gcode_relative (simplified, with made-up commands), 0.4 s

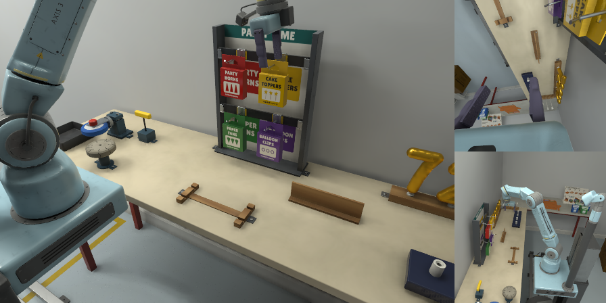R 481 -373 427, 1 -18 -98, 100 1 1, 71. Camera -190 -647 598, 73 45 -52, 52 -86 -3

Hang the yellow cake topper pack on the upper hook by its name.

G91 G1 X-27.5 Y0.0 Z7.9
